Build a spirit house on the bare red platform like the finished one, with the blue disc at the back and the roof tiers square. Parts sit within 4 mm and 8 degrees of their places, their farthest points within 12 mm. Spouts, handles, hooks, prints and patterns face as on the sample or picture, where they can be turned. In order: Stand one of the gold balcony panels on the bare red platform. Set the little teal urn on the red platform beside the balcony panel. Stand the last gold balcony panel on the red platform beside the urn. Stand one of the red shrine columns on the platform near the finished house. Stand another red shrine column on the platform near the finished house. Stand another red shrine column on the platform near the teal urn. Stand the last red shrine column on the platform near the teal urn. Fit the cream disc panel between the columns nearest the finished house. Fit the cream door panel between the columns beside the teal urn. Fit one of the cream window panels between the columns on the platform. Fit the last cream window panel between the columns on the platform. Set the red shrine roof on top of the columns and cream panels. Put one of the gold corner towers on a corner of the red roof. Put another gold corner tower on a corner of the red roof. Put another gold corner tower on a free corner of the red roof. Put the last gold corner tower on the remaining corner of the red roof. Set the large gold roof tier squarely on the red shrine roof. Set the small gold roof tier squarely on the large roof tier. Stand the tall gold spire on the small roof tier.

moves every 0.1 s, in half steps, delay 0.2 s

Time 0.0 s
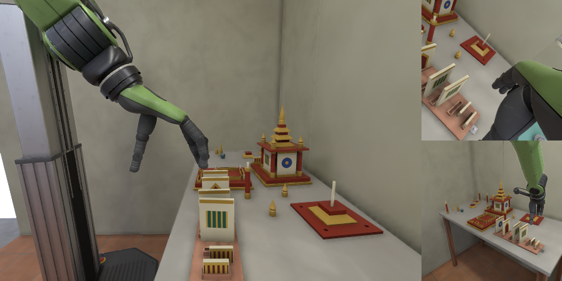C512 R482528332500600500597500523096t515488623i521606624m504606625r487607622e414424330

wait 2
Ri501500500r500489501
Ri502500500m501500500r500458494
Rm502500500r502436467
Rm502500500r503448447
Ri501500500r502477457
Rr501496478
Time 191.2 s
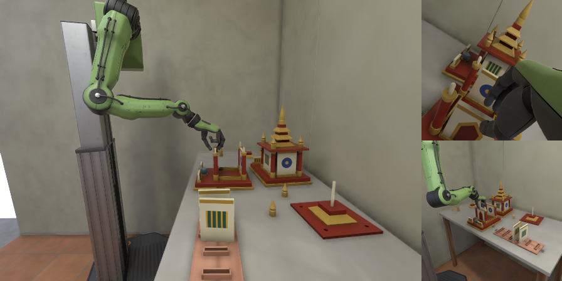C512 R502548455516598511598483506024t515528624i524567625m506567626r490540564e401495416

R409506494483472500500r500500501
R420506496486476500500
R439504497488482501500
R456502497493488500500
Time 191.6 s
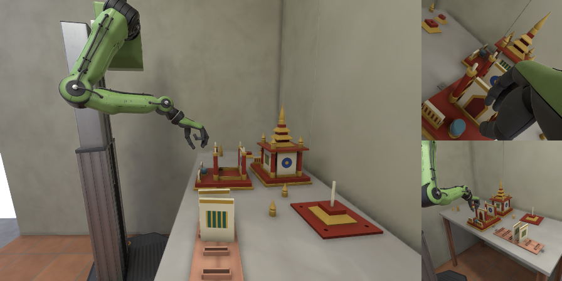C512 R483548453515599501595485527025t515527624i524567625m506567626r490540566e387488412

R476502497497494500500
hold
hold
hold
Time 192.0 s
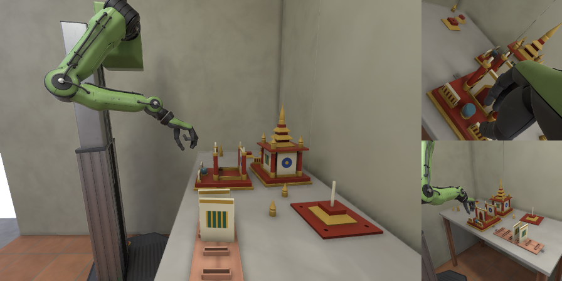C512 R475548453515599498593486535025t515527624i524567625m506567626r490540566e382485411

B500500501
B500500506
B500500512
B500500519
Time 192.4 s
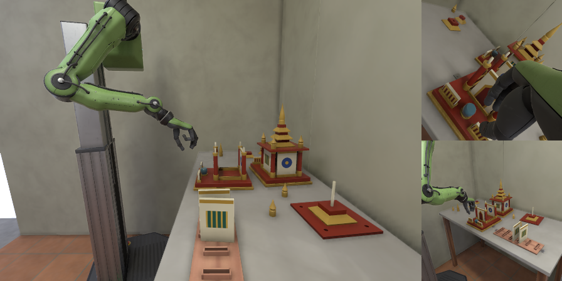C512 R475548453515599498593487535025t515527624i524567625m506567626r490540566e383485411

B500500526
B500500532
R500500503 B500500538
B500500543
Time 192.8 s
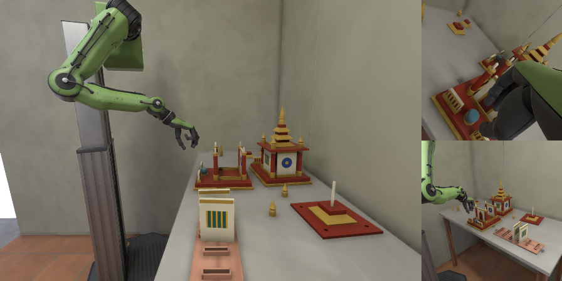C512 R477548458515599499590487541025t515527624i524567625m506567626r490540566e388485411

B500500549
B500500554
B500500559
B500500563
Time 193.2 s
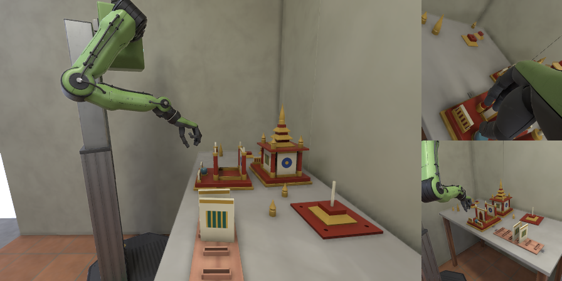C512 R479548470515599501584487553025t515527624i524567625m506567626r490540566e399485412

B500500567
B500500571
B500500574
B500500577
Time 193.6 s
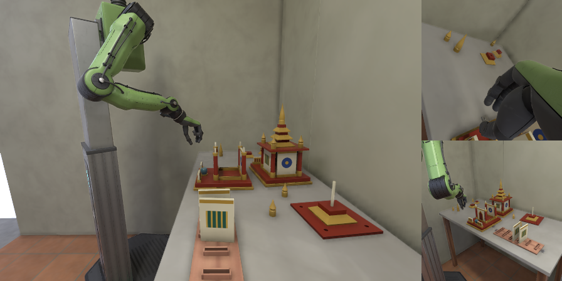C512 R480548488515599504572487568025t515527624i524567625m506567626r490540566e413485415

B500500580
B501500582
R500498503 B501500583
B500500584
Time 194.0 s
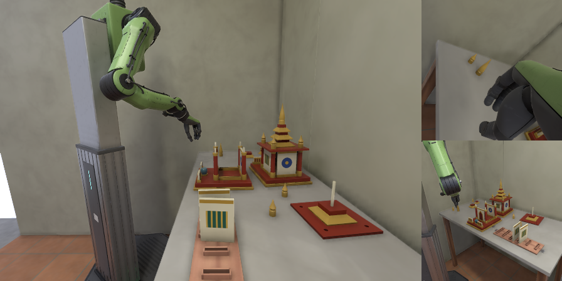C512 R477548509513599508553487583025t515527624i524567625m506567626r490540566e429485422

B500500584
R499500498 B500500584
B500500583
B500500582
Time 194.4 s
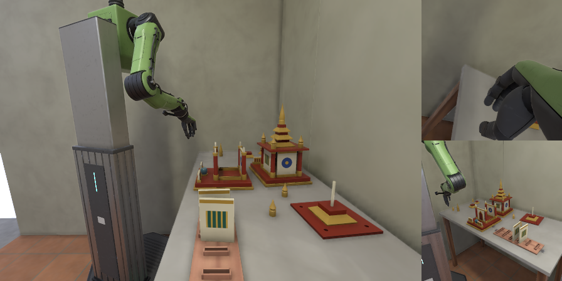C512 R467548531511599511530487594025t515527624i524567625m506567626r490540566e444485434

B500500580
B500500579
B500500576
B500500573
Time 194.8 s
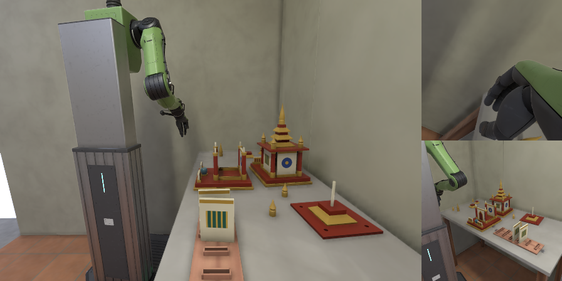C512 R454548548508599513506487599025t515527624i524567625m506567626r490540566e454485449

B500500569
B500500565
B500500561
B500500556
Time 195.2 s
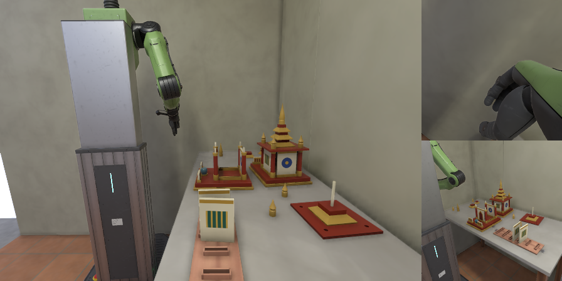C512 R438548560505599514484487598025t515527624i524567625m506567626r490540566e460485463

B500500551
B501500546
R502500499 B501500540
B500500534
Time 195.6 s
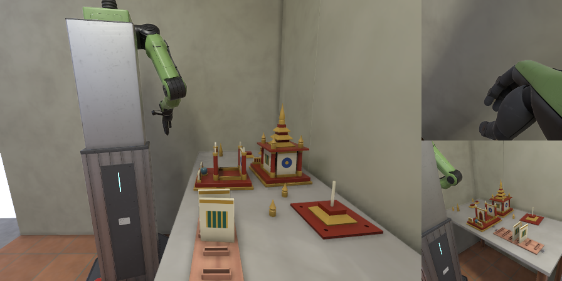C512 R425548567502599515468487594025t515527624i524567625m506567626r490540566e463485474

B499500528
B500500522
B500500515
B500500509
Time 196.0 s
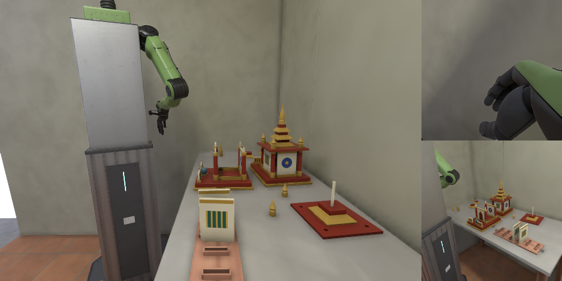C512 R416548570501599515459487590025t515527624i524567625m506567626r490540566e464485481

hold
B495500497
B488500490
B480500483
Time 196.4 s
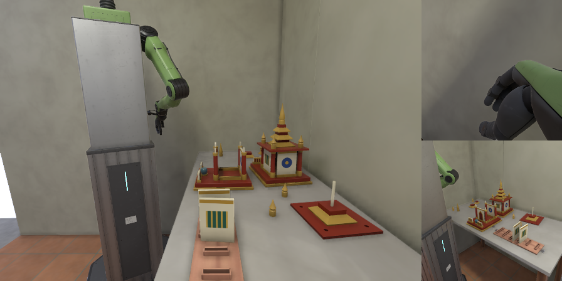C512 R414548570501599515457487589025t515527624i524567625m506567626r490540566e464485481

B473500478
R504498495 B465501473
B459501468
B453501464
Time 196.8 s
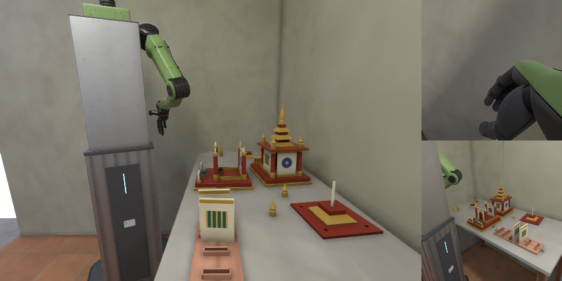C512 R422548560501599515461487591025t515527624i524567625m506567626r490540566e468485466

B448502461
B443502456
B439502454
B435503452
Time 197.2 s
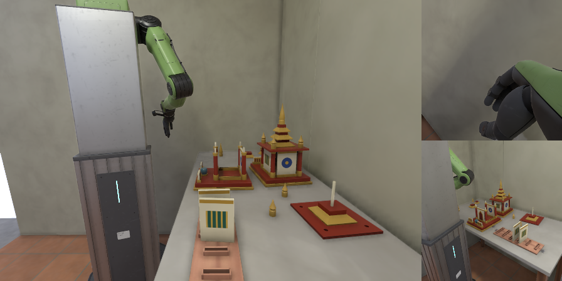C512 R438548536503599515472487595025t515527624i524567625m506567626r490540566e473485436

B432503449
B430503448
B429504447
B430504447
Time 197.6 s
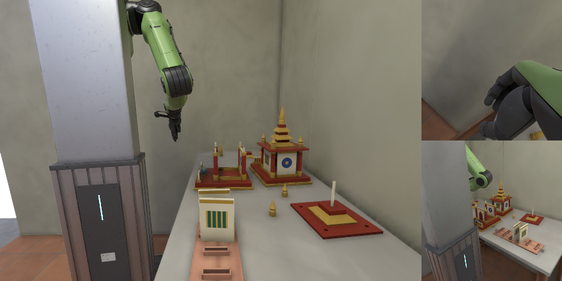C512 R455548501505599514487487598025t515527624i524567625m506567626r490540566e474485396

B430504449
B431503450
B433503451
B436503453
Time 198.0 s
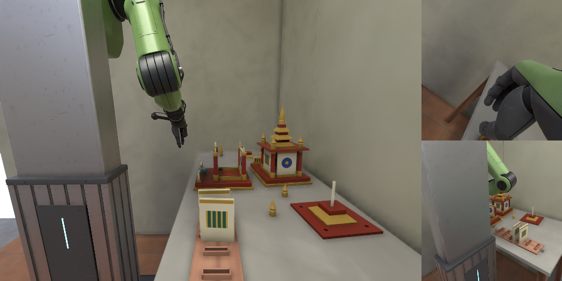C512 R467548460507599513503486599025t515527624i524567625m506567626r490540566e469485354

B440503455
B445503460
B450502464
B455502469
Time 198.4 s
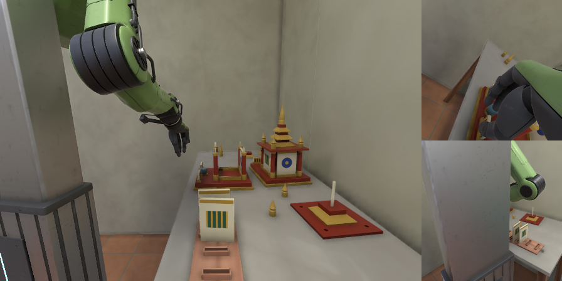C512 R471548423509599512517486598025t515527624i524567625m506567626r490540566e459485319

B461502472
B468501477
B475501484
B483501488
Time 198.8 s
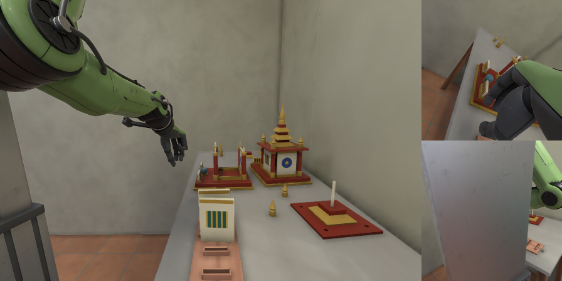C512 R471548398510599511527486595025t515527624i524567625m506567626r490540566e449485297

B490501492
hold
hold
R500500503
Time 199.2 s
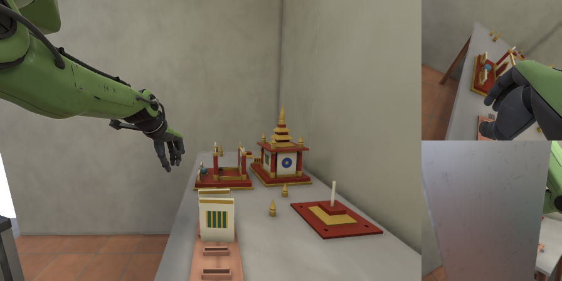C512 R471548389511599511529486595025t515527624i524567625m506567626r490540566e447485291

hold
hold
R511502487498496497500t500499500 B500500500
R525504477497490492500
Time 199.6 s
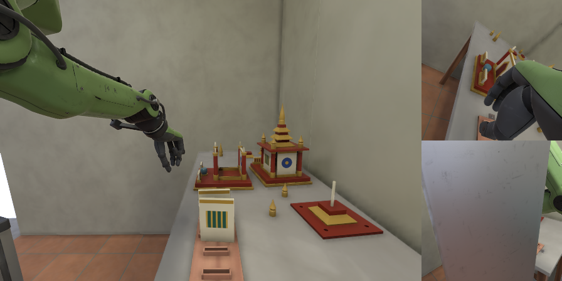C512 R471548390511599511529487595025t515527624i524567625m506567626r490540566e446485291

R540506466495486489500
R550506457492480486500
R558506451491476484500
R562502453490474485500
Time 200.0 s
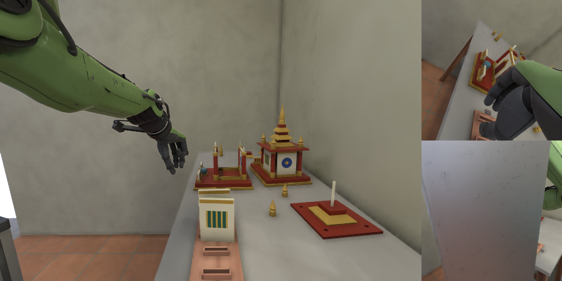C512 R477549384516598509521488597026t515526624i524567625m506567626r490540566e460478286

R563500457490474485500
R562500463488472487500
R558500468489476488500
R555504473490482490500
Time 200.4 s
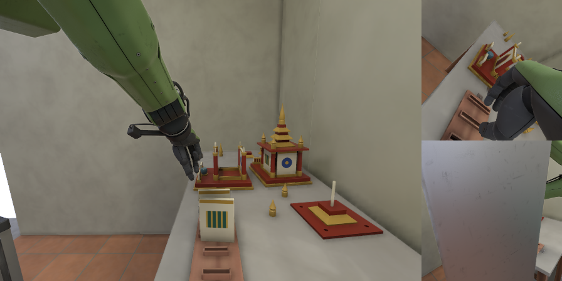C512 R491549373525597505500495600026t515526624i524567625m506567626r490540566e482463285

R539510482491494491500
R520516490495504494500
R506510498
hold
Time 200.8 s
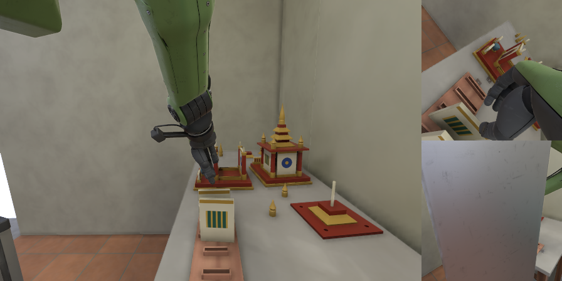C512 R502551368532595502490502599026t515526624i524567625m506567626r490540566e489458287

hold
hold
R501516502502506499500
R501530502503510498500
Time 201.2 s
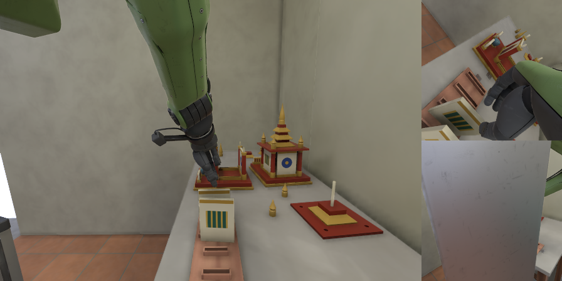C512 R502552368532595501491502600026t515526624i524567625m506567626r490540566e488459287

R498534501503510498500
R500532503502508499500
R501528502502508499500
R501524502500506500500
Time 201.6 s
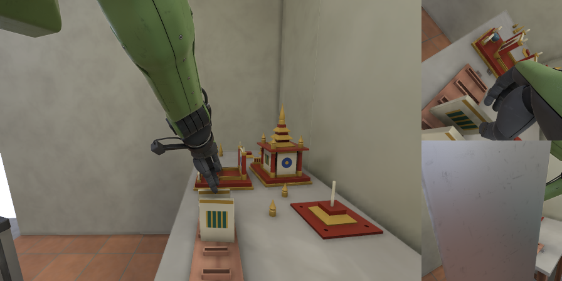C512 R502558368534594501498500600026t515526624i524567625m506567626r490540566e479468287

R500514500
hold
R500500500
R500500500500500500500
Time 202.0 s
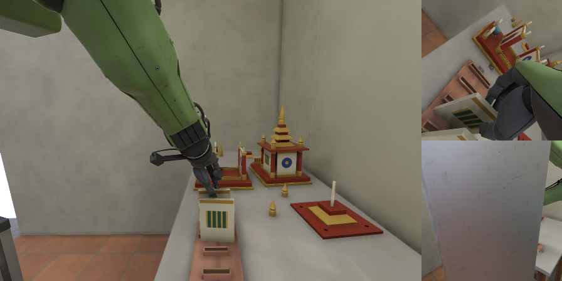C512 R503562368534594500501500600026t515526624i524567625m506567626r490540566e476471288

Rt500504500i500496500m500495500
Ri500495500m500494500
Rt500504500i500495500m500494500
Rt500504500i500495500m500494500
Ri500495500m500494500
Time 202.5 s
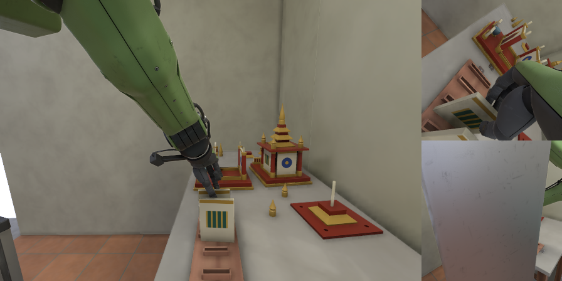C512 R503562368534594500501500600019t515529624i524563625m506562626r490540566e476471288

Rt500504500i500495500m500494500
Rt500504500i500494500m500494499
Rt500504500i500494499m500494499
Rt500499500i500494500m500499500
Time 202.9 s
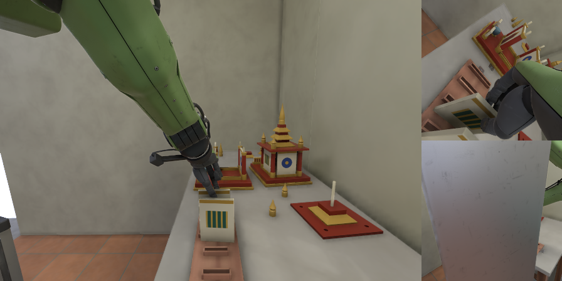C512 R503562368534594500501500600008t515533624i524557626m506555626r490540566e476471288

Rt500505498i499498499m500498498
Rt501514496i498496498m500495497r500501498
Rt502522492i498493496m499491495r501500497
Rt502521492i498491496m499490495
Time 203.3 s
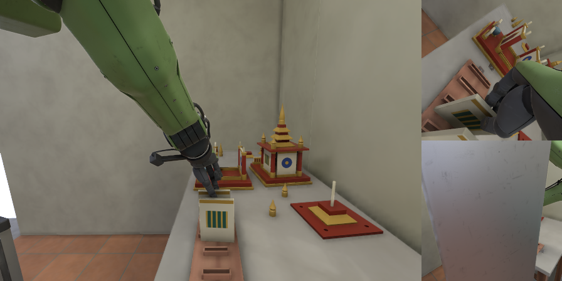C512 R503562368534594500501500600005t515533624i524553626m506553625r490540566e476471288

Ri498489496m499489495r500500497
Rr500500497
hold
Rr500500497
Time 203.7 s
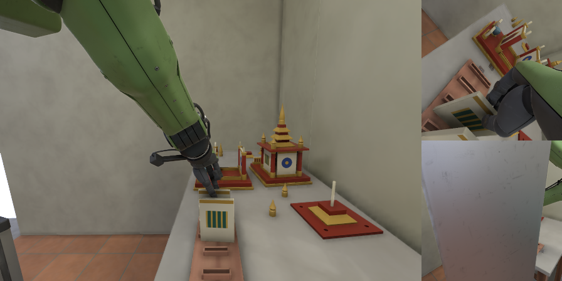C512 R503562368534594500501500600003t516536624i523554626m507553625r490540562e476471288

Rt502520492r500498501
hold
hold
Rr500498502
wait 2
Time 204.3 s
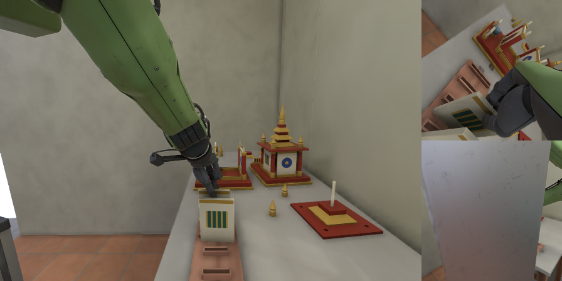C512 R503562368534594500501500600003t516536624i523554626m507553625r490537563e476471288

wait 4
R500484500500496500500
R501468502498494501500
R516456508
R532454517497502502500
R545464522498512501500
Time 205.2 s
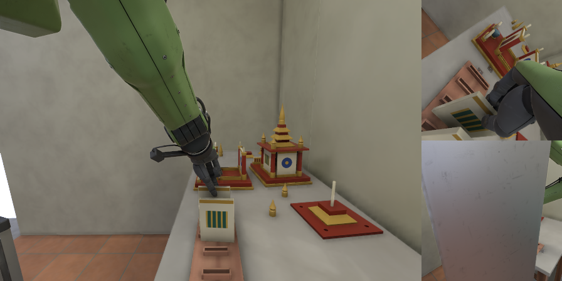C512 R504556369534594500498500600003t516536624i523554626m507553625r490537563e483465287

R549476524500520500500
R540484521499520498500
R527490513499514498500
R513494508502508499500
